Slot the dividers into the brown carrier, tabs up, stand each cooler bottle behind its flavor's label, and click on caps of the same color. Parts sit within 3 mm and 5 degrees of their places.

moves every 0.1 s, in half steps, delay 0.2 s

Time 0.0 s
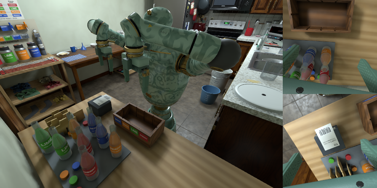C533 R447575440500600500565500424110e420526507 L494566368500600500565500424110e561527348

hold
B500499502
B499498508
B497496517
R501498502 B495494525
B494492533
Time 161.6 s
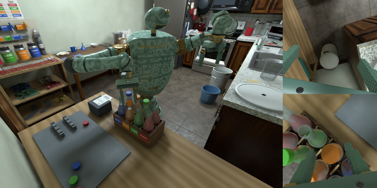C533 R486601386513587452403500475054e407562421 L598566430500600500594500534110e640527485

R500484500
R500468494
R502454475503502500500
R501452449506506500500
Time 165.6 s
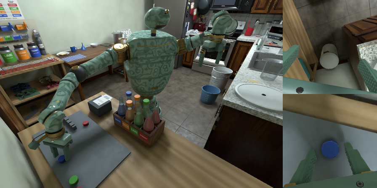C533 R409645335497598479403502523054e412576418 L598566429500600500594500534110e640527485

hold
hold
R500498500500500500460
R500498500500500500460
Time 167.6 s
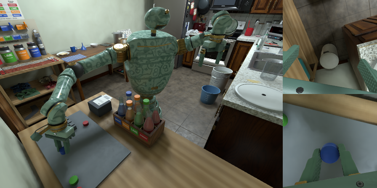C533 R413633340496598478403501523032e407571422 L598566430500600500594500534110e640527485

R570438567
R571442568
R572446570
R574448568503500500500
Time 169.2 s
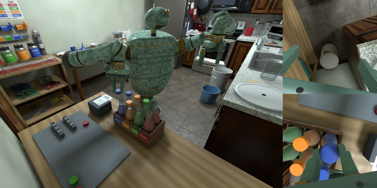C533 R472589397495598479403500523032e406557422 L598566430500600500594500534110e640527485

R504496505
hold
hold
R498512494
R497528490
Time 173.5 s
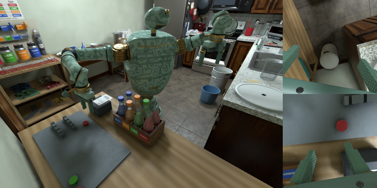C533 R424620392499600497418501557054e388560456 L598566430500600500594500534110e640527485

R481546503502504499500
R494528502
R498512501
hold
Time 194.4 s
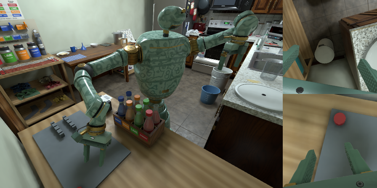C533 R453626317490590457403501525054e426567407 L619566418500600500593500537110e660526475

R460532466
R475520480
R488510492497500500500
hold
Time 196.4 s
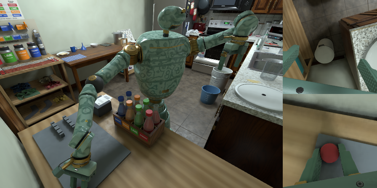C533 R441646301489588454403502526032e440579397 L619566418500600500593500537110e660526475

R500500500500500500490
hold
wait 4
R502484506
R510466512
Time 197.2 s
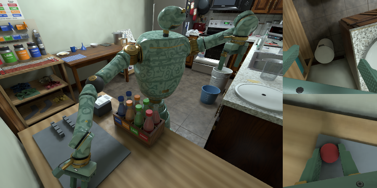C533 R441646301489588454403502526032e441579396 L619566418500600500593500537110e660526475

R529450531
R548440551
R560438564
R566440568
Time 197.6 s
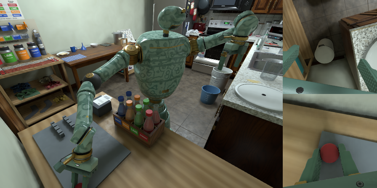C533 R444640304489588454403501526032e436576399 L619566418500600500593500537110e660526475

R568442568
R568444568
R568444568
R570446569
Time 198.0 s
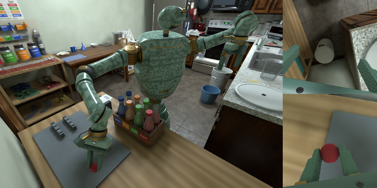C533 R457627318489588454403501526032e427569406 L619566418500600500593500537110e660526475

R570446569
R570446569
R571446571e511482488
R571448571e514478483
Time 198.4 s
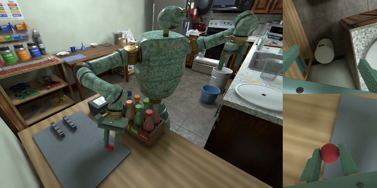C533 R471616333489588454403501526032e424566408 L619566418500600500593500537110e660526475

R570448569
R570446569
R571446571
R569448572
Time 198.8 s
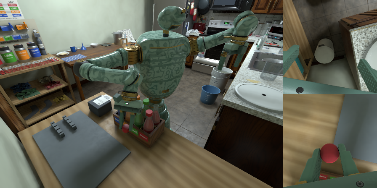C533 R486604348489588454403501525032e427562405 L619566418500600500593500537110e660527475

R571450571e553462460
R574452571e561442461
R575454576e570428464
R574460574e575430471 Le501500502
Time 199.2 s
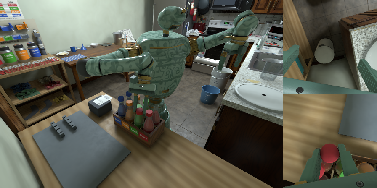C533 R500593363489588454403501526032e435556398 L619566418500600500593500537110e660526475

R567474569e576442475
R556490557e568464479
R537504537e548484485
R518514518
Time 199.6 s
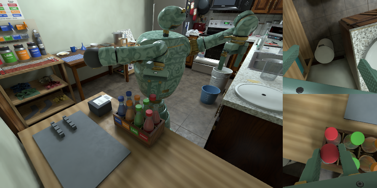C533 R515586379488588454403500526032e450542391 L619566418500600500593500537110e660526475

R505512506
hold
hold
R501498502
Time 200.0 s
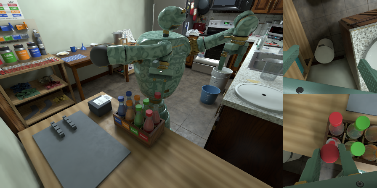C533 R520588384488588454403500526032e457541389 L619566418500600500593500537110e660527475

R500500500
R495510488
R492522478
R492534478
R494542484
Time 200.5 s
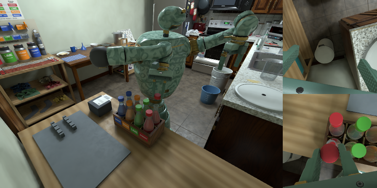C533 R520590382488588455403500525032e456541389 L619566418500600500593500537110e660527475

R498538491500500500500
R499530498
R498528501
R498530501
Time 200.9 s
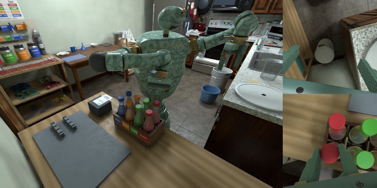C533 R519598379488588455403500526032e455546388 L619566418500600500593500537110e660527475

R499534498
R500524500
R498524501
hold
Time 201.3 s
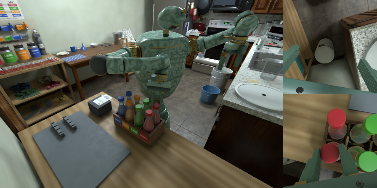C533 R519602379488588453403501526032e455549388 L619566418500600499593500537110e660527475

hold
hold
R499516498
R499510498503500500500
R500506500e501490502
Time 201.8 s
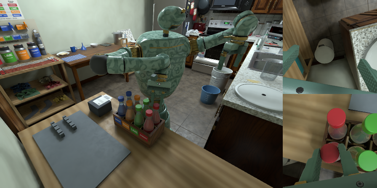C533 R519602379488587453403501526032e455549387 L619566418500600499593500537110e660527475

R500500500500500500522e503482503
hold
hold
hold
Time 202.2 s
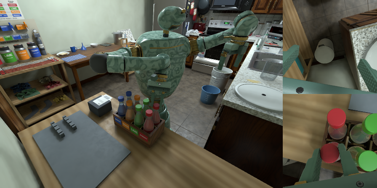C533 R519602379488587453403501526041e455547388 L619566418500600500593500537110e660527475

R500494503
R500484503
R500468503
R498442504503500500500
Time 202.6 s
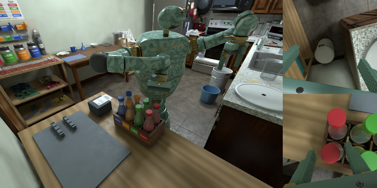C533 R519601379488588453403501526054e455546388 L619566418500600500593500537110e660526475

R496420511504500499500
R489418530515500495500
R482428550525500495500
R475446560530500493500
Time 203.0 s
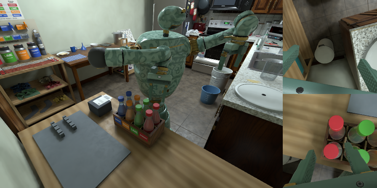C533 R518588381489589455403501526054e453539391 L619566418500600500593500537110e660526475

R473460567535500491500
R472466569535502491500
R475468566533502493500
R478472561530500493500
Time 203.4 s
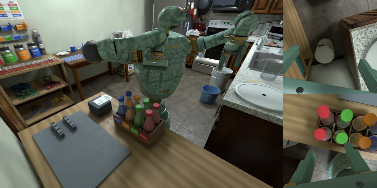C533 R514578392494596473403501525054e447538394 L619566418500600500593500537110e660526475

R482476550526500494500
R487484534519500497500
R491490521512500498500
R496496511
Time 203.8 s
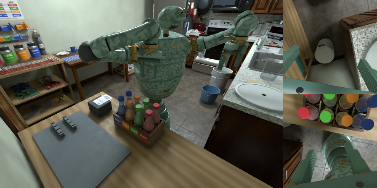C533 R509571405499600494403501526054e442539397 L619566418500600500593500537110e660526475

R498500504503500500500
hold
hold
hold
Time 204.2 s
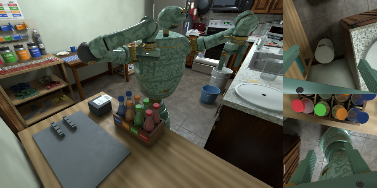C533 R508570407500600499403500526054e440540397 L619566418500600500593500537110e660526475

hold
hold
hold
hold
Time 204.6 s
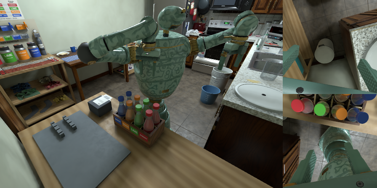C533 R508570407500600500403500526054e440540397 L619566418500600500593500537110e660526475

hold
hold
hold
hold
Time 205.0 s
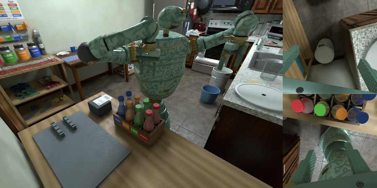C533 R508570407500600500403500526054e440540397 L619566418500600500593500537110e660526475

done
